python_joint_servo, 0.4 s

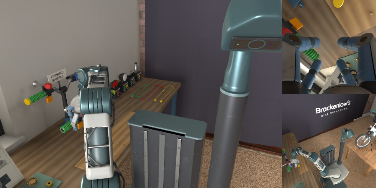R joints 117 33 23 76 -41 66 -117, -343 -474 1000, -1 -31 -95, 99 11 -4, 56, tips 0 -37 157, 37 0 157, 0 37 157, -37 0 157. Torso joints 515. Base. Camera 384 158 1570, -83 -36 -42, -39 92 -2
arm.servo_j([2.040, 0.575, 0.397, 1.326, -0.710, 1.160, -2.045])
arm.gripper.move(0.056)
arm.move_thumb(0.000, -0.037, 0.157)
arm.move_index(0.037, 0.000, 0.157)
arm.move_middle(0.000, 0.037, 0.157)
arm.move_ring(-0.037, 0.000, 0.157)
torso.move(0.515)
base.move(0.000, 0.000, 0.000)

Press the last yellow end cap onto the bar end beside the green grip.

arm.servo_j([2.008, 0.657, 0.368, 1.426, -0.570, 1.127, -1.807])
